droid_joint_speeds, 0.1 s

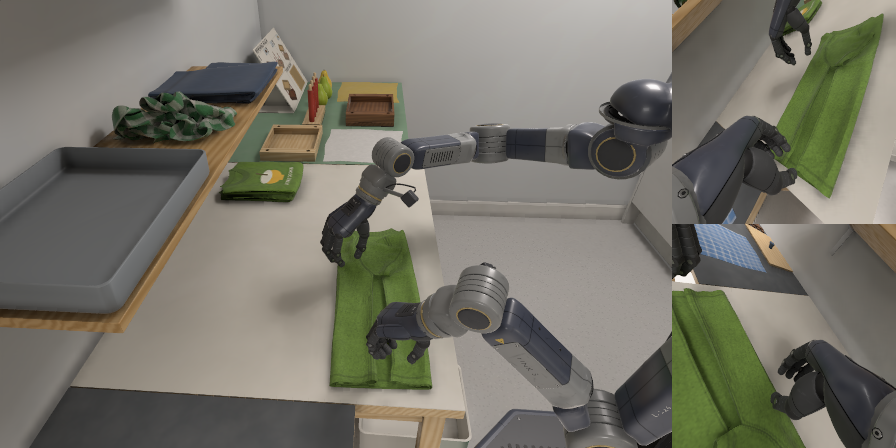R joints 43 72 -78 80 71 -61 -1, 598 -164 887, 0 0 -100, 82 57 0, 29, tips 15 26 124, 21 69 125, 4 71 125, -13 70 122, -27 72 109. L joints -8 28 -2 106 15 -98 -17, 490 78 880, 0 0 -100, -83 56 0, 26, tips 15 -26 124, 21 -67 126, 4 -67 125, -13 -68 122, -28 -70 109. Torso joints 522. Base. Camera 545 588 1505, 9 -81 -57, -100 -9 -2

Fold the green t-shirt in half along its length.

[-0.29, 0.07, -0.04, -0.21, 0.35, 0.05, -0.48, 0.68, 0.000, 0.000, 0.000, 0.000, 0.000, 0.000, 0.000, 0.000, 0.000, 0.000, 0.000, 0.000, 0.000, 0.000, 0.000, 0.10, 0.00, 0.02, -0.02, 0.30, -0.09, -0.40, 0.73, 0.000, 0.000, 0.000, 0.000, 0.000, 0.000, 0.000, 0.000, 0.000, 0.000, 0.000, 0.000, 0.000, 0.000, 0.000, 0.002, 0.000, 0.000, 0.00]
